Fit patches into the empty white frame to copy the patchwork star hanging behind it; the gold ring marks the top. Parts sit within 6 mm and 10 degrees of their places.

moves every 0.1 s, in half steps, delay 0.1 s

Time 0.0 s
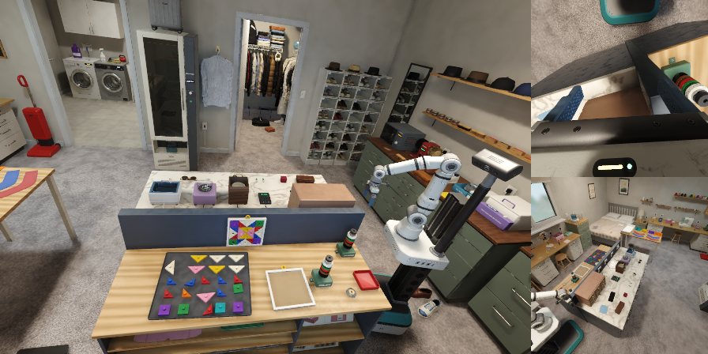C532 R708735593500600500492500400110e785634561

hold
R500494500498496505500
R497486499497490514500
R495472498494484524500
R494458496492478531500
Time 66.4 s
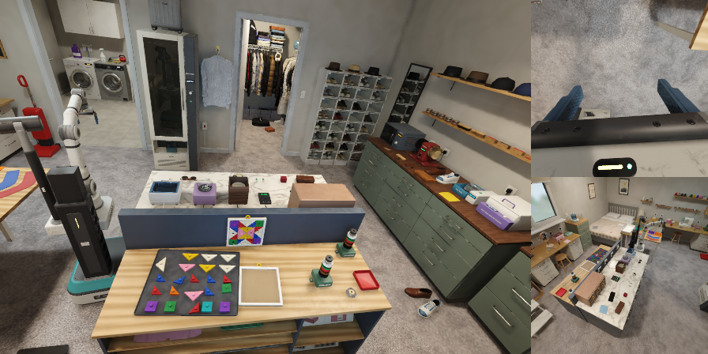C532 R182700698495599514405500469110e212679609

B503531520
B504531514
B504531509
hold
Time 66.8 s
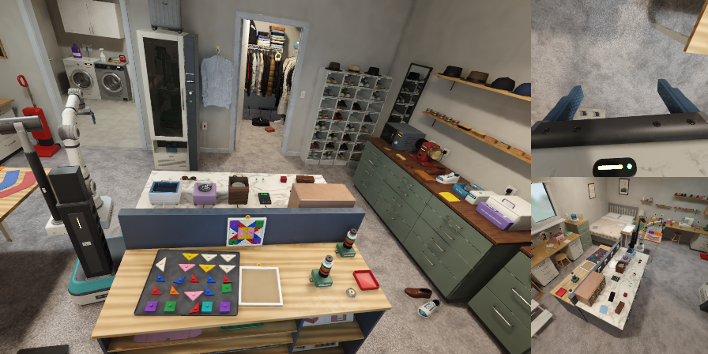C532 R178700696495599513406500465110e212679608

R501500502
hold
hold
B500500500
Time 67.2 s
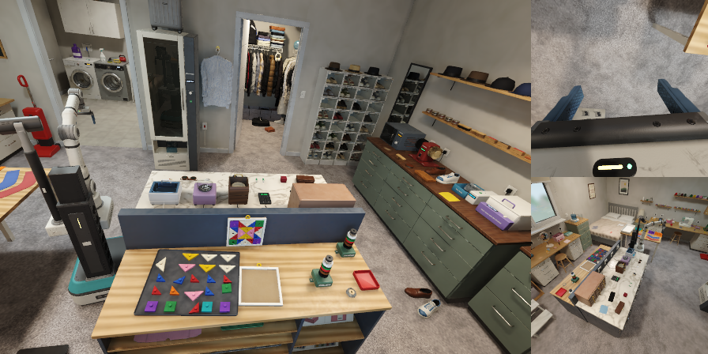C532 R178700697495599513406500465110e211679608

B497500499
B493500496
B487501489
B477501490
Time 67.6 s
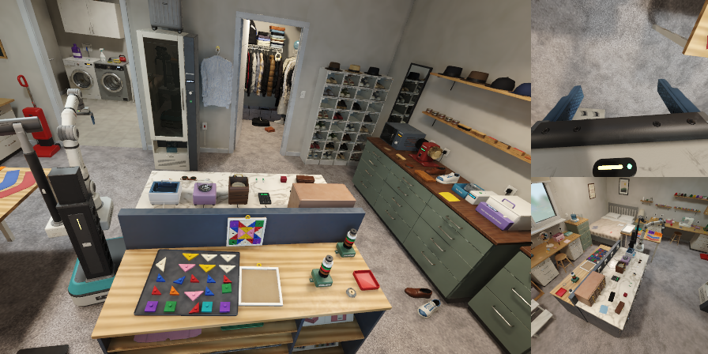C532 R179700694495599513406500465110e212679606

B467500492
B460499494
B453499491
B448499487
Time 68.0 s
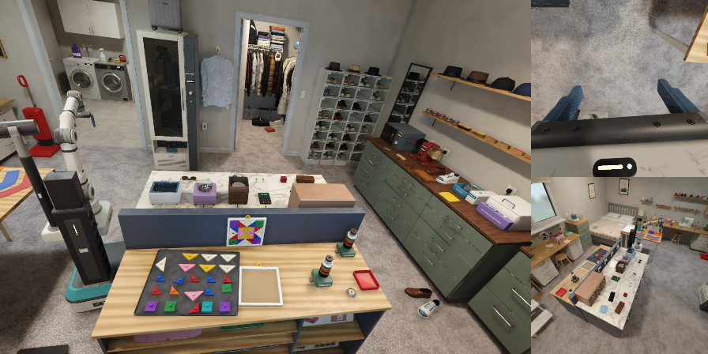C532 R186700682495599513405500468110e217679595

B443499485
B441499482
B440499481
B441500480
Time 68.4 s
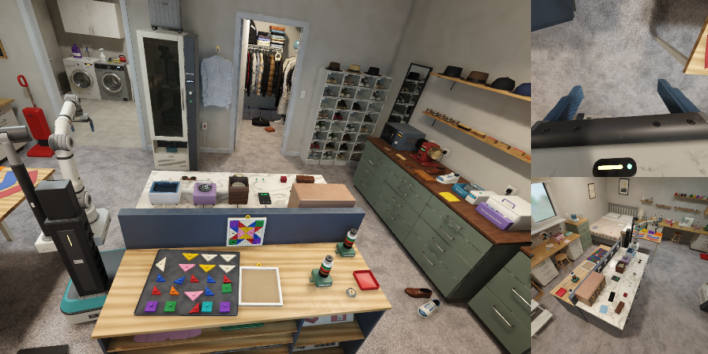C532 R197700661496599514404500470110e224679574

B442500480
B446500480
B451500481
B457500483
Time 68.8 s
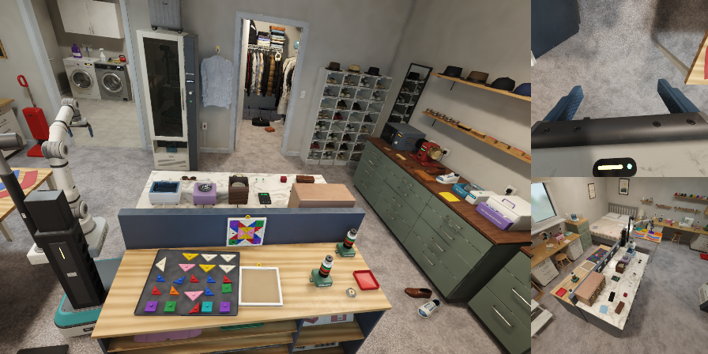C532 R207700640496599514403500474110e232679552

B464501485
B472501487
B481501490
B489501494
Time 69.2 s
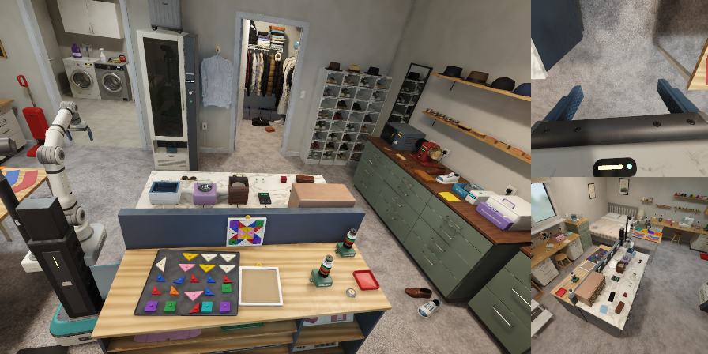C532 R215700628496599514403500477110e237679537

B495501494
B495502488
B492502477
B486502465
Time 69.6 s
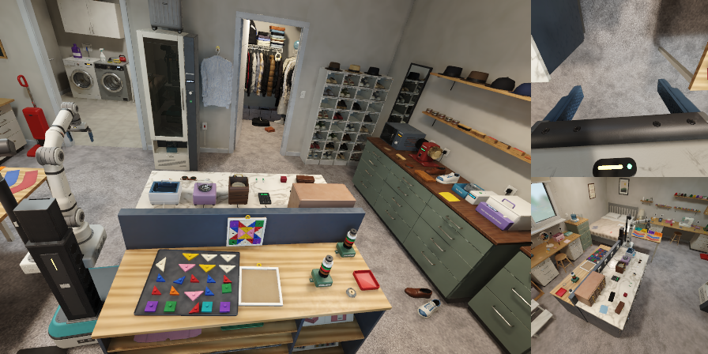C532 R217700626497599514402500479110e238679534

R502498499 B482501452
R503500501 B477502439
B473502428
B469502417
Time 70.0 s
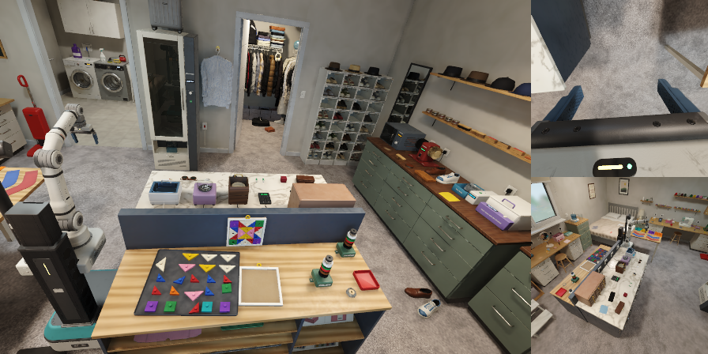C532 R230700620498599514401500489110e240679528

R502500499 B467502408
R502500499 B466502398
B464503391
R499500498500502500500 B463504384
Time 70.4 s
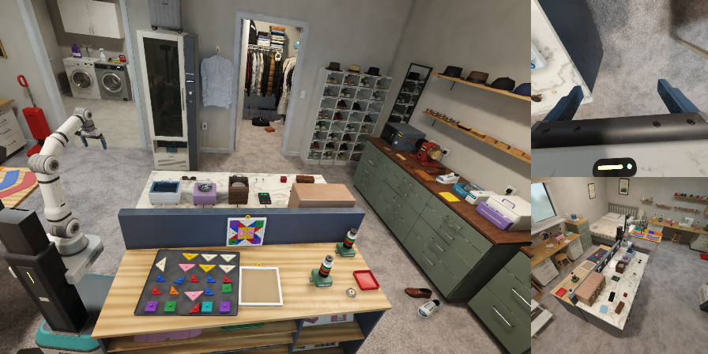C532 R252700607501599514400500508110e244679515

B463503383
B463504379
B462506380
B464504386
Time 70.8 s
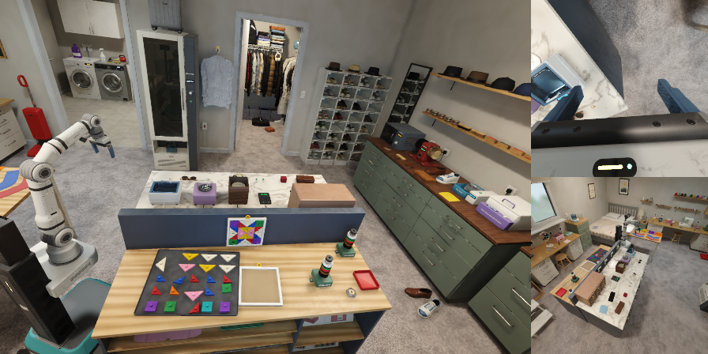C532 R276700587504599513405500532110e246679499

B467503393
B468506399
B474503412
R505502502 B478503423
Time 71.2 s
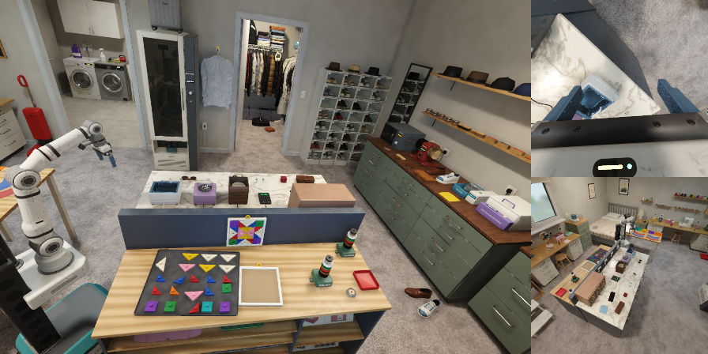C532 R293699563508599513415500552110e245679484

B479506437
R485494499 B485504453
R505500502500498500500 B491503466
R506504504 B495504479
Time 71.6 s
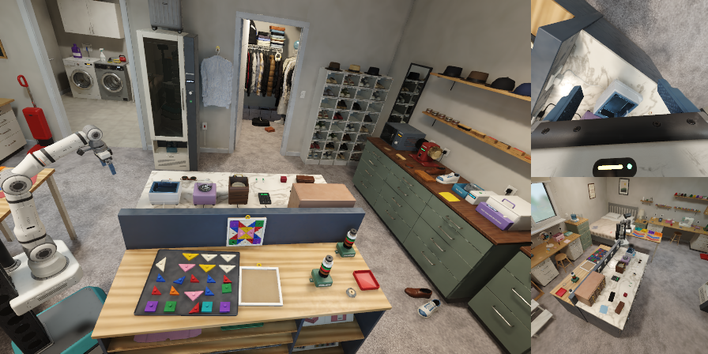C532 R304700547509599511423500564110e244679475

hold
R500500500
hold
hold
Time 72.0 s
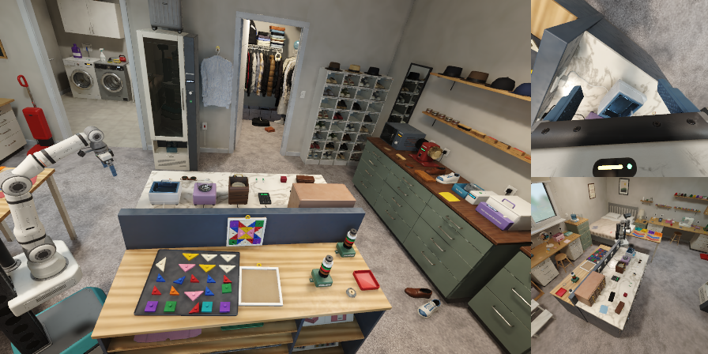C532 R305700546509599511424500565110e244679473

hold
R500500500
hold
hold
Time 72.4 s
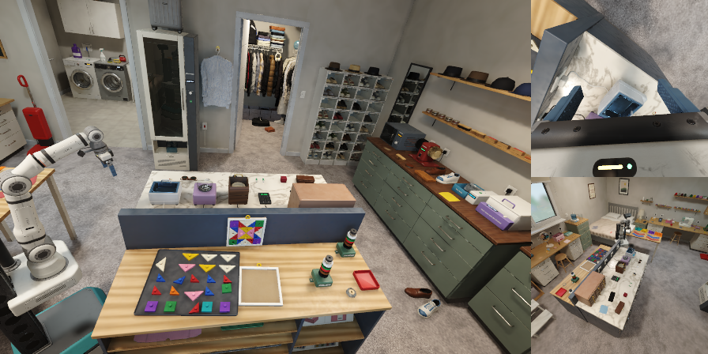C532 R304700546509599511424500565110e244679473

B500500500
B503500500
B510500500
B516500500
B514500500
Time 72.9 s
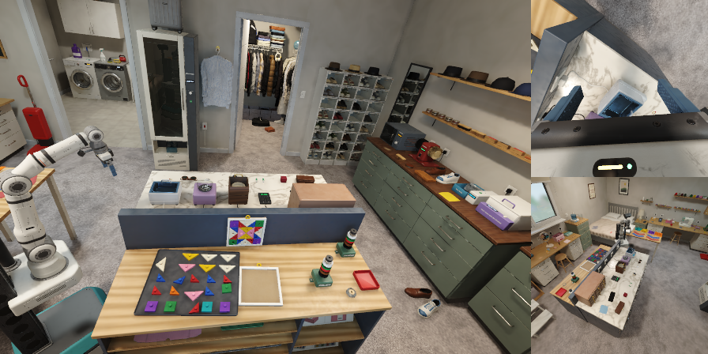C532 R305700546509599511424500565110e245679475

B508500497
B505500489
B507500476
B511500459
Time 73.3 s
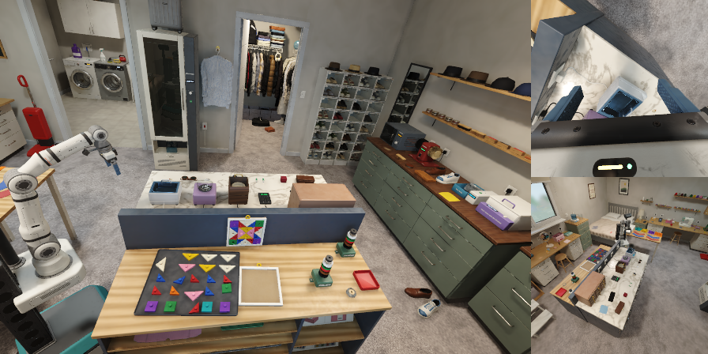C532 R307700549509599511424500565110e247679478

R503502501 B515499442
R501500497 B519499423
B521498407
R504500499 B523497394
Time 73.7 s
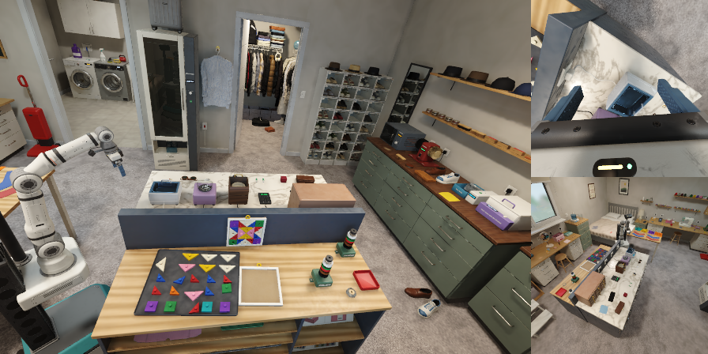C532 R318700547510599510429500571110e253679480

B525496384
R501500497500502500500 B527494379
B527494376
R498500501 B526493377
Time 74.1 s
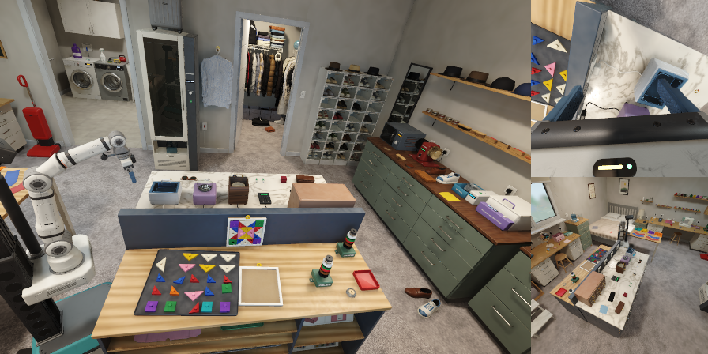C532 R342700535512599508445500584110e263679483

B526490386
B523491398
B519491411
B519486437
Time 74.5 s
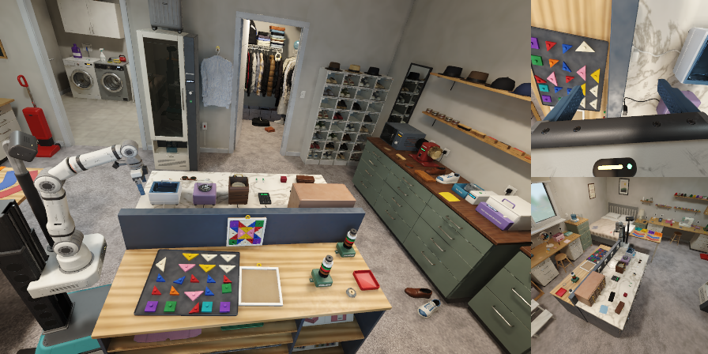C532 R364700513513599504470500596110e274679484

R509504497 B513487456
B509487470
R496498501500498500500 B505485488
R502502499
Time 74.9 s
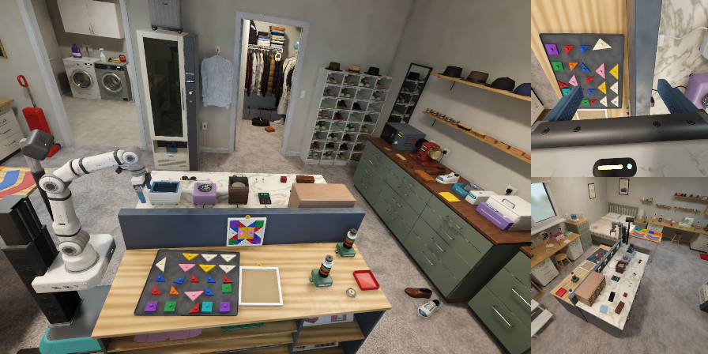C532 R374700499514599502485500599110e281679483

R496498506
hold
hold
hold
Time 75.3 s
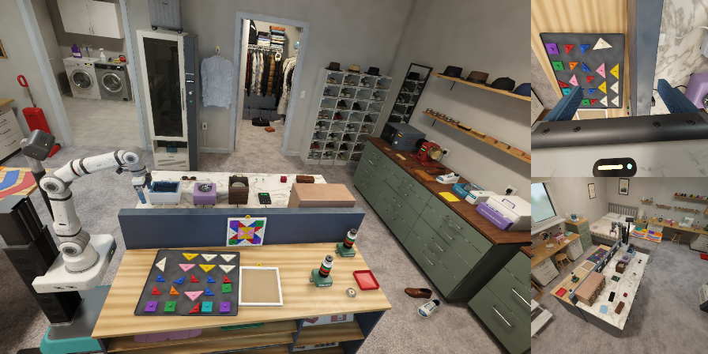C532 R374700499514599503484500599110e282679483

hold
hold
hold
R512508498501502497500 B500500500
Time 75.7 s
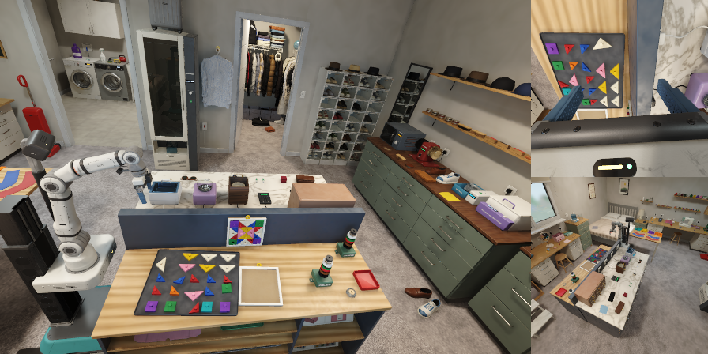C532 R374700499514599503484500599110e282679483

R526520495502502493500
R543534491503504490500
R557542488502504489500
R575554483503504486500
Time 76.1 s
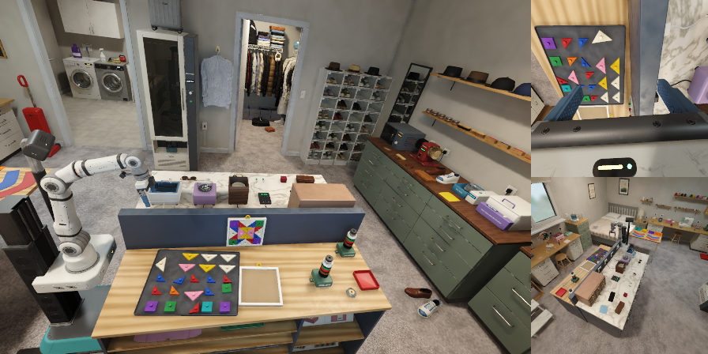C532 R381705498519598504486499599110e282679483

R588566479503506484500
R594570478503506484500
R596570478503506486500
R599570479503504486500
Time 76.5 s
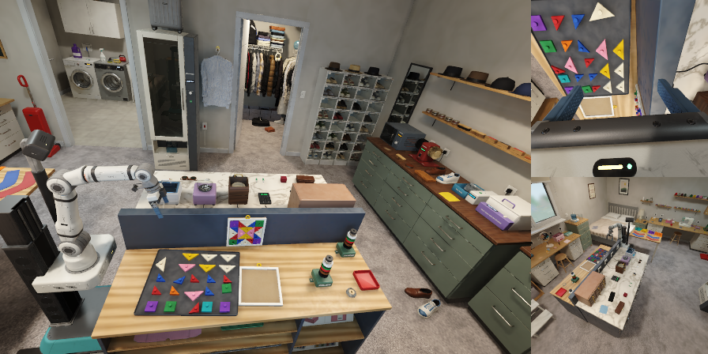C532 R398718493528596505490498599110e289680484

R598572477503504484500
R597572480503504484500
R596570478503504484500
R598570477501504485500
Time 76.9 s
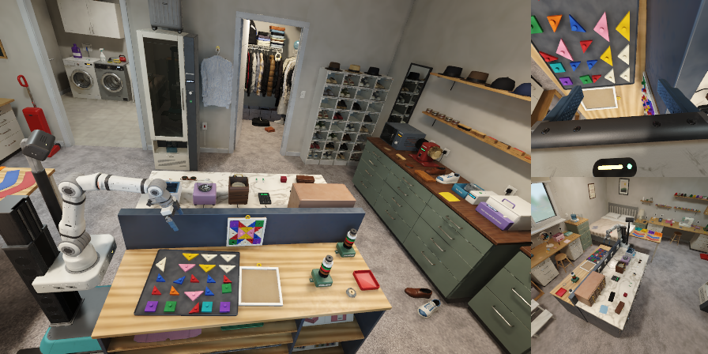C532 R418732489538593506492497600110e301682483

R598570477500502483500
R597570480500502483500
R597570480503502484500
R597570480501502485500
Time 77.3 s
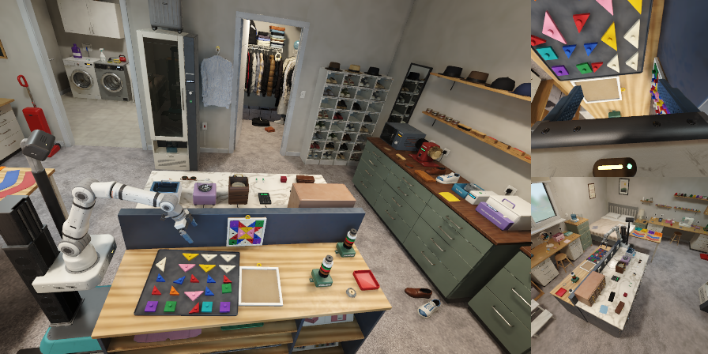C532 R437747484547588505494498600110e315687482

R598570477501502485500
R599570479500502483500
R599570479500500483500
R599570479501500485500
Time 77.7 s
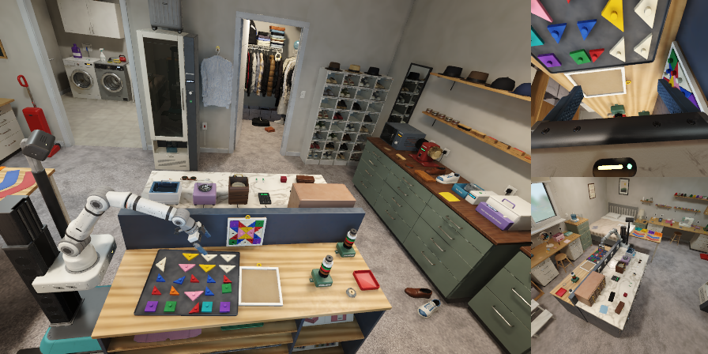C532 R457761479556583505495498600110e330695480

R599570479501500485500
R599570479500500483500
R597570480500500483500
R597568480500500483500
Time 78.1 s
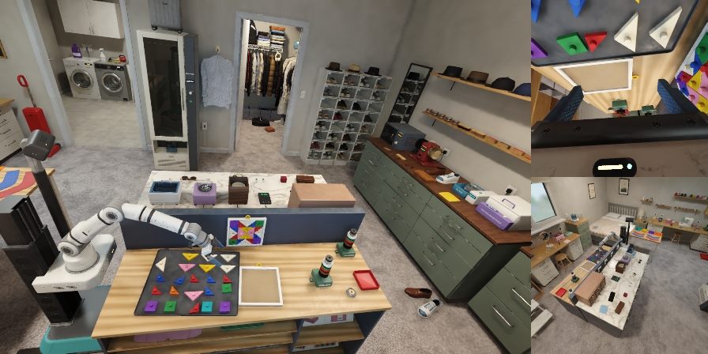C532 R476776474564577505494498600110e346709478

R599570479501500485500
R599570479501500485500
R597570480500500483500
R585560482498500484500
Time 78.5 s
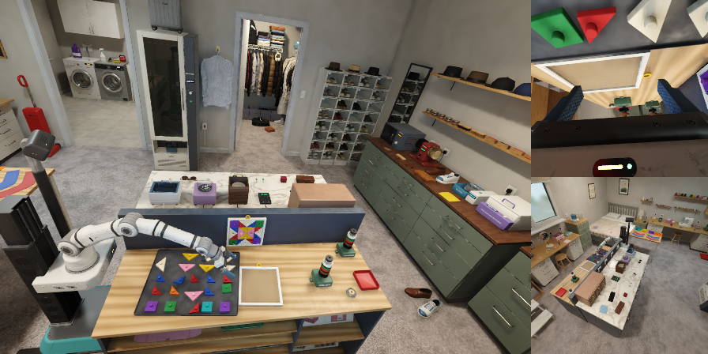C532 R496790470571570505494498600110e361728475

R571550485498500484500
R552532490499500485500
R534522494500498489500
R518508498500498494500
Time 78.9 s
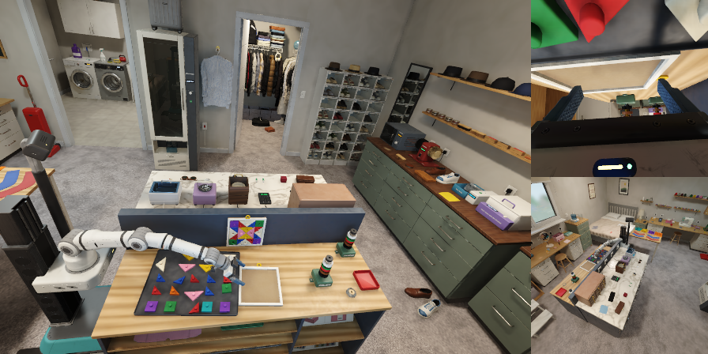C532 R509799467578563505494500600110e370751473

hold
hold
hold
hold
R497512499
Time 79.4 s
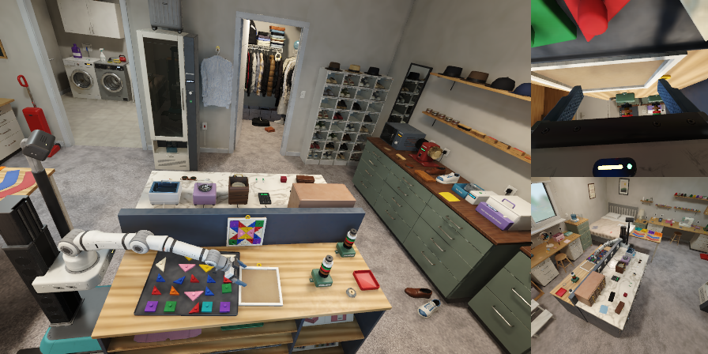C532 R510800466579561505493500600110e372755473

R497524499
R497532497501500502500
R497530499499500504500
R493522498
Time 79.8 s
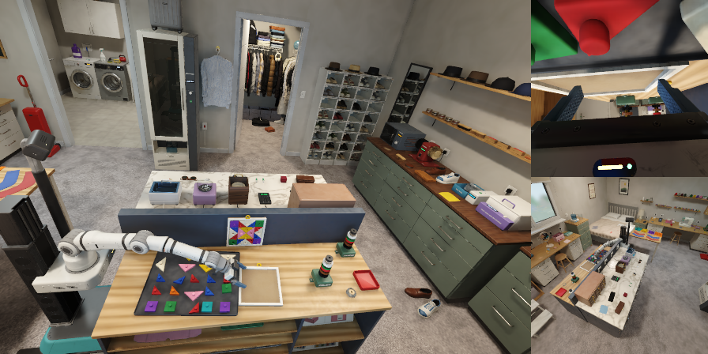C532 R510804466579562505493500600110e372756473

R492512501499500504500
R491502499500500506500
R491502499498500507500
hold
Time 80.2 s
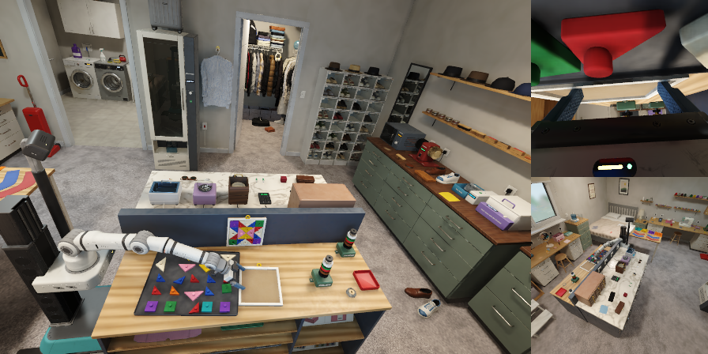C532 R508807466576564505493500600110e372757473

R496500499499500503500
hold
R496500501
R489500500500498506500
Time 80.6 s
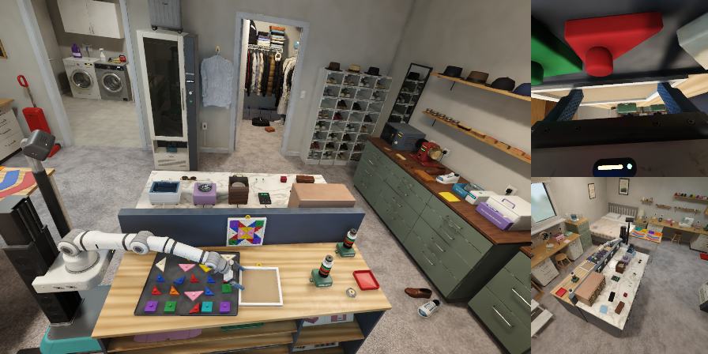C532 R508807466575566505494500600110e372756473

R478502499498498513500
R461504497498498524500
R445506496496498531500
R430508494497496539500
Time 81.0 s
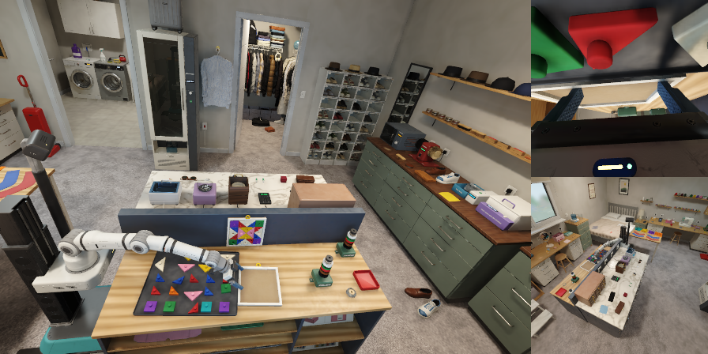C532 R505807466570571504494500600110e371755473

R418514492495496544500
R414520491494496549500
R416512492496498546500
R416500492496498542500
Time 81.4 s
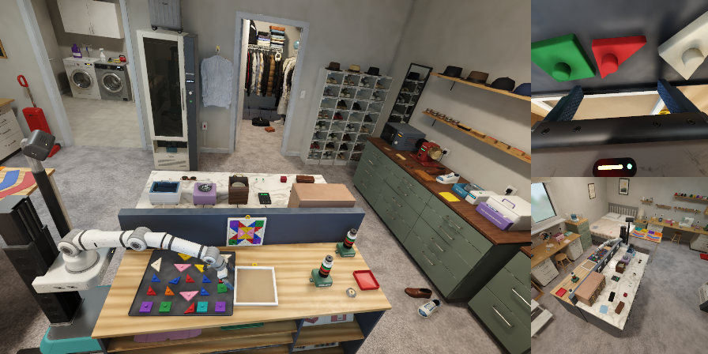C532 R491808465549587504491501600110e370750473

R416502492496498542500
R419504493496496542500
R421504495495496540500
R419504493494498536500
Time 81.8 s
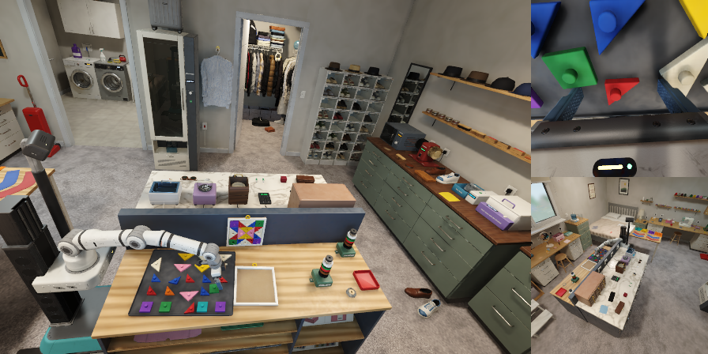C532 R475809464522597502489500599110e369747473

R419500493496498531500
R421500493497498520500
R423500492499496509500
R419498493
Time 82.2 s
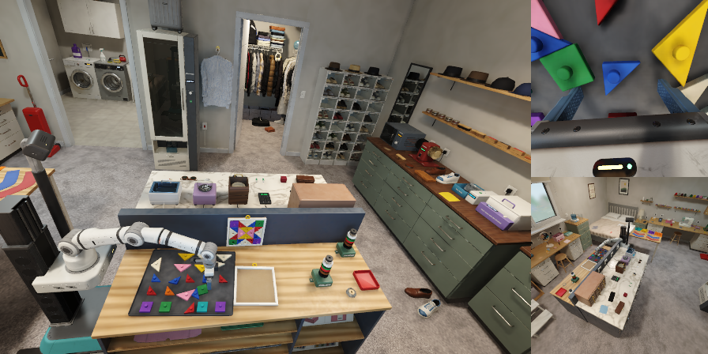C532 R459810463502600500487500599110e366739473

R421498495
R432498495500498500500
R445498496
R460498495501498502500
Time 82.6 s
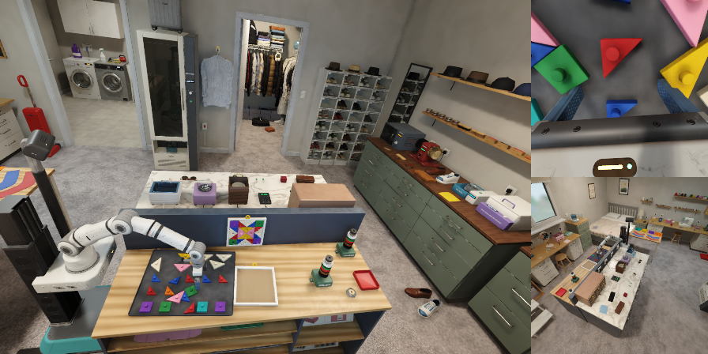C532 R444809462501600500485500599110e356721473

R474498499
R491496499
R503488501
R507470502
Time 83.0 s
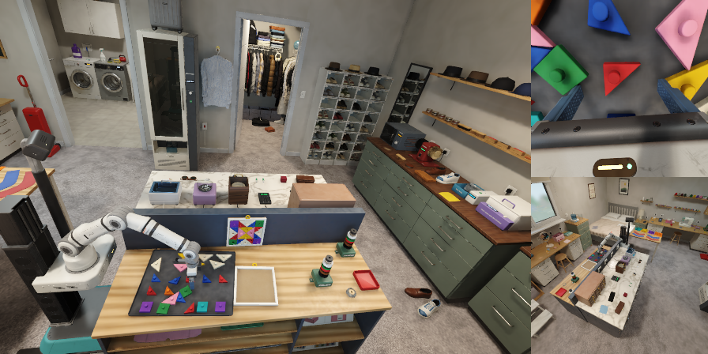C532 R438809461501600500485500599110e352716473

R505454502
R500464500
R500484500
hold
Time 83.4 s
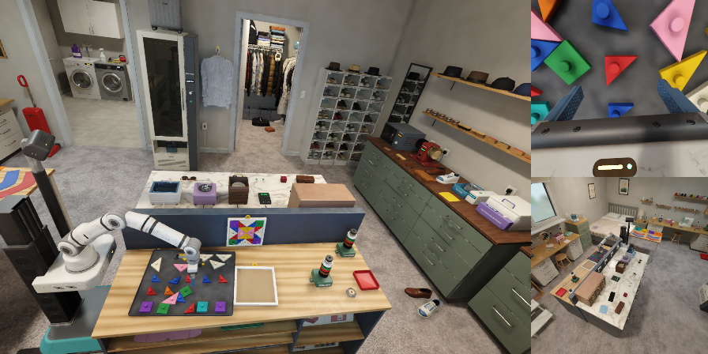C532 R439802461501600500485500599110e351714473

R500500500
hold
R500492500
R500478500
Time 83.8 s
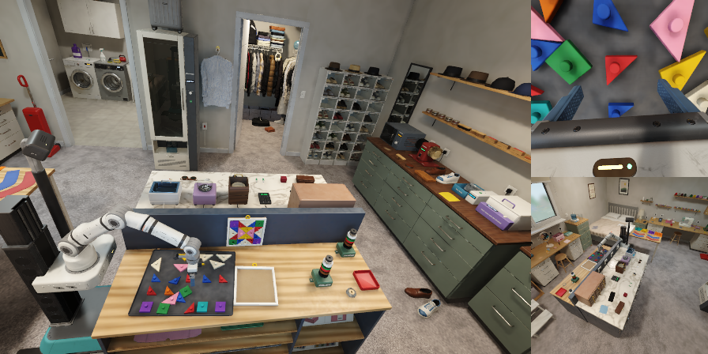C532 R439802461500600500485500599110e351714473

R484472497
R457474492
R426482489500502500500
R402488487500504500500
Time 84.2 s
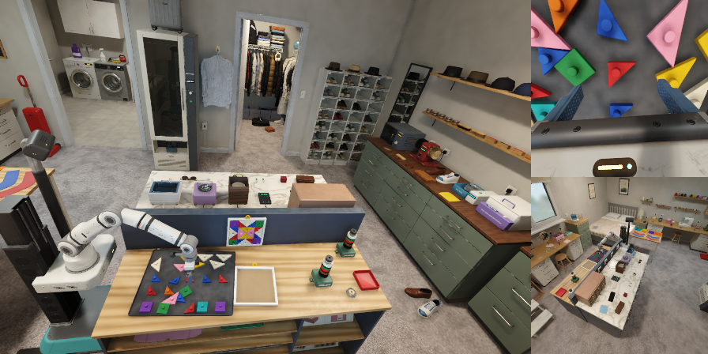C532 R434797461500600500485500599110e347710473

R388494484
R383496483500504500500
R383498483
R384500485501504502500
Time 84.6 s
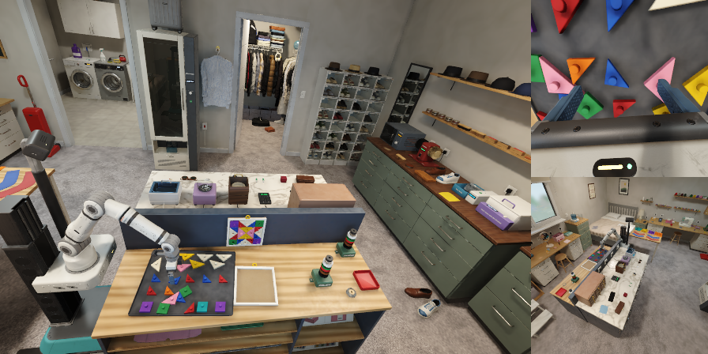C532 R412796458501600500487500599110e331697473

R386502484499506503500
R386506484499506503500
R395512485500506500500
R412520487
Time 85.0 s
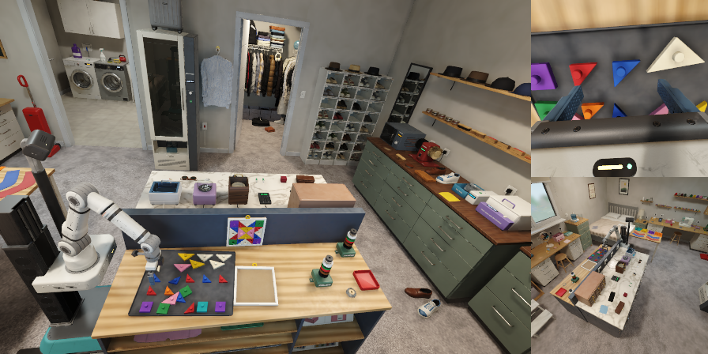C532 R388797455501600500491500600110e314687473

R439524490500504500500
R464528496
R484522497
hold
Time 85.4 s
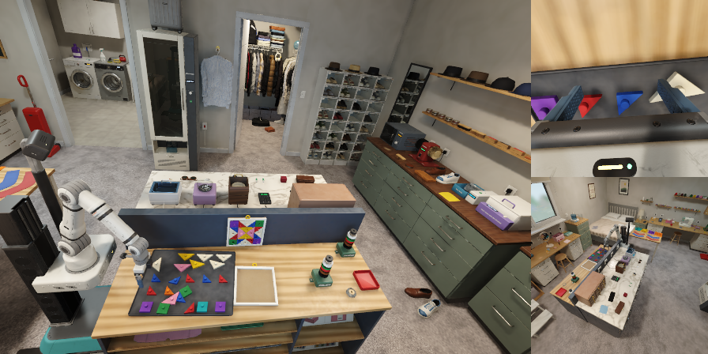C532 R377802454501600500493500600110e306684473

R499502498
hold
hold
R501510502
R501520502
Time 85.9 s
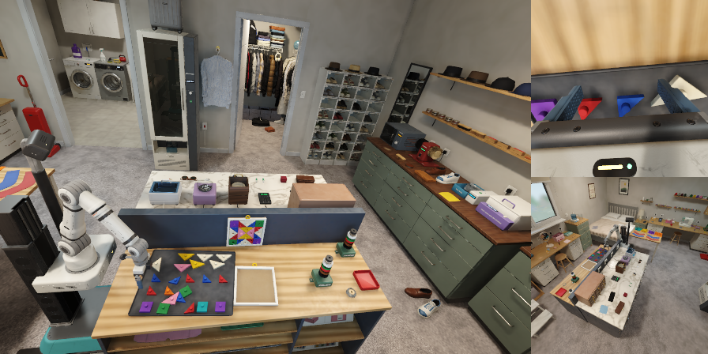C532 R377803453501600500493500600110e307684473

R502528499
R500528500
R496522499
R491512499
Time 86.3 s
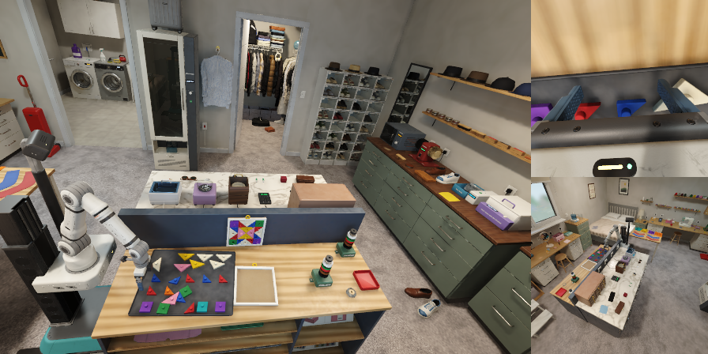C532 R377808453501600500493500600110e310686472

R482504496
R475502494
R465500491500498500500
R457500488
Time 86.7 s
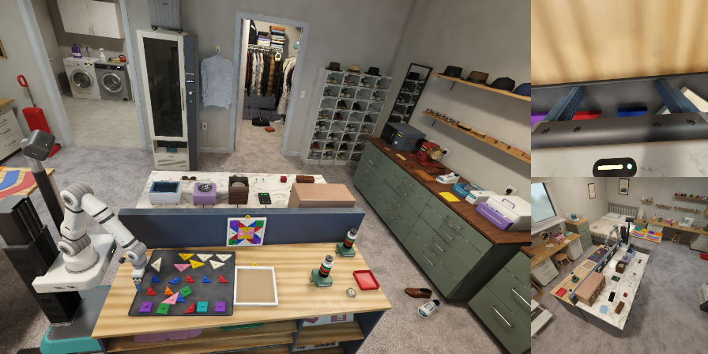C532 R374809453501600500493500600110e309685472

R447500483501498502500
R439500480501498502500
R432500478501496502500
R432500478
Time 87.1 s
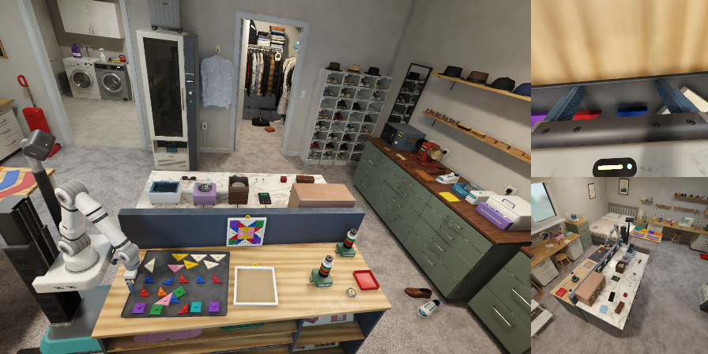C532 R365809450501600500491500600110e303683472

R435500479499498503500
R435500479499498503500
R433500480
R433500480501498502500
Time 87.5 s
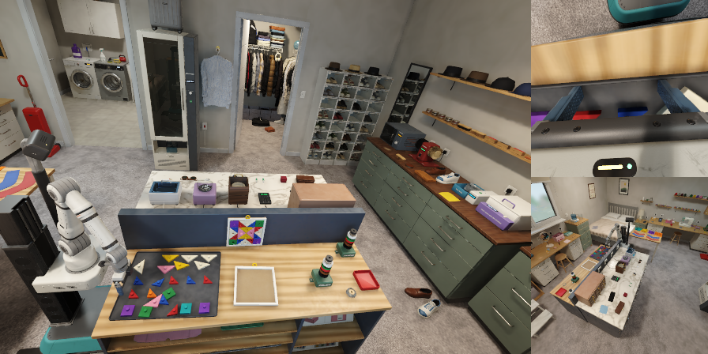C532 R353809446501600500489500599110e295681473

R435500479501496502500
R435500479
R435500479
R435500479499498503500
